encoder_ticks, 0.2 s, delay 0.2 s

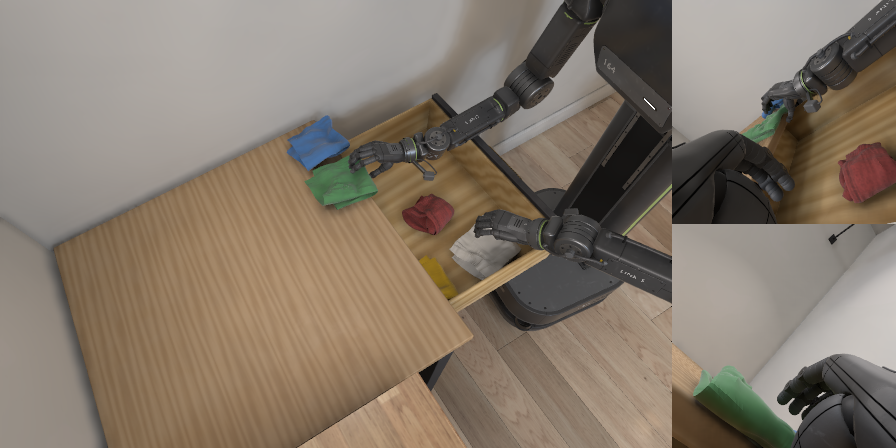R joints 8 5 -9 81 -101 -16 107, 630 -208 839, 82 -11 -56, 55 -7 83, 52, tips 13 7 105, 18 72 106, 3 72 105, -11 72 102, -23 73 92. L joints 29 53 -61 119 46 -29 6, 434 77 852, 20 -29 -94, -54 77 -35, 30, tips 13 -18 105, 17 -61 105, 3 -61 105, -11 -61 102, -23 -63 92. Torso joints 734. Base. Camera 873 429 1802, -11 -48 -87, -92 38 -9
2138,2106,1946,2975,904,1866,3260,52,13,7,105,18,72,106,3,72,105,-11,72,102,-23,73,92,2383,2655,1358,3401,2570,1721,2112,30,13,-18,105,17,-61,105,3,-61,105,-11,-61,102,-23,-63,92,734,0,0,2048

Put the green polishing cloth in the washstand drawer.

2142,2107,1943,2970,902,1863,3265,41,13,11,105,18,64,106,3,64,105,-11,64,102,-23,65,92,2383,2655,1358,3401,2570,1721,2112,30,12,-19,105,17,-61,105,3,-61,105,-11,-60,102,-23,-63,92,734,0,0,2048
